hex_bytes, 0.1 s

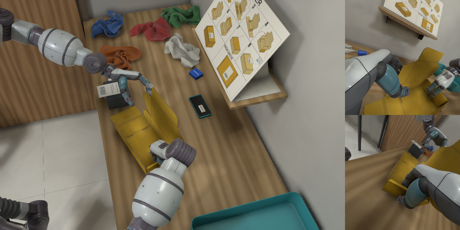R -52 1209 716, 0 100 0, -51 0 86, 21, tips 22 39 152, 29 80 154, 6 81 154. L -144 1094 972, 38 53 -76, -92 13 -38, 57, tips 22 -19 153, 30 -96 155, 6 -96 154. Base. Camera 1239, 0 78 63, 100 0 0

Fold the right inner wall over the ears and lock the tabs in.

8047FE7F1800800800F427FF80D7FF80080080080080080080080080080080080085F800800800800800800800800800800800800
